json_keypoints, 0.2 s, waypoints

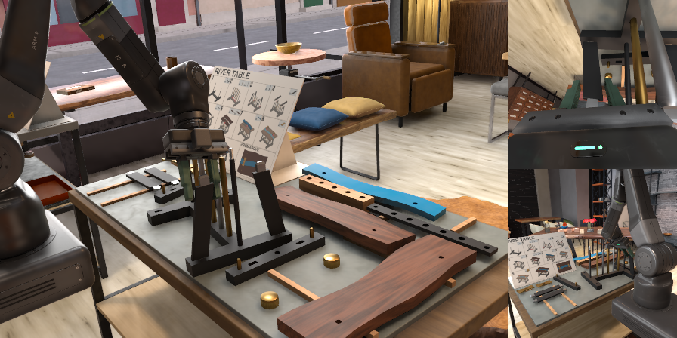R 365 -224 163, -26 -51 -82, 97 -17 -19, 43. Base. Camera -71 -1003 532, 55 76 -35, 79 -60 -8
{"arm": {"points": [395.7, -162.2, 261.1, 334.7, -218.1, 168.7, 395.4, -228.9, 156.5]}, "base": [0.0, 0.0, 0.000]}

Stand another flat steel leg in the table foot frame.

{"arm": {"points": [395.6, -162.2, 261.5, 334.6, -218.0, 169.0, 395.3, -228.9, 156.8]}}
